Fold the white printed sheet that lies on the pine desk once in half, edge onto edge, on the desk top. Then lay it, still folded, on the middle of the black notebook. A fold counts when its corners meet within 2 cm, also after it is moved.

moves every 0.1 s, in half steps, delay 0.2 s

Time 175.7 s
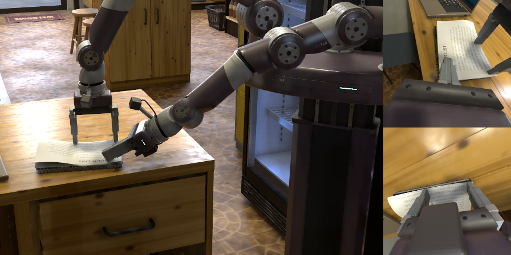C521 R436652625500600500599500517094e478540634 L447650597413549505506500600000e555583602

R502508502
hold
hold
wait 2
R504494502
R500486502
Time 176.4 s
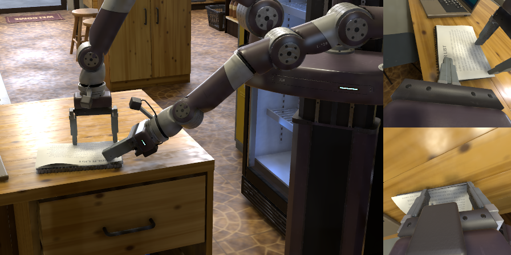C521 R436653626499600499599501517094e477541635 L447650597413549505506500600000e555583602

R478486496
R459494491500502500500
R470508495
R490518499
R500512500
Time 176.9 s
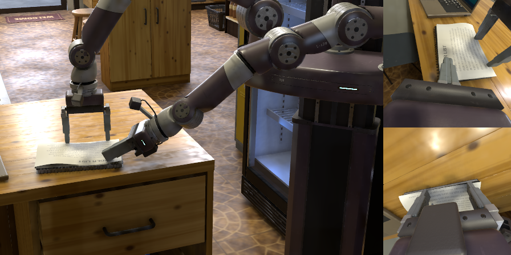C521 R430652625500600500599500516094e476542635 L447650597413549505506500600000e555583602

hold
R504496500
R500486500
R476486497
R459494493
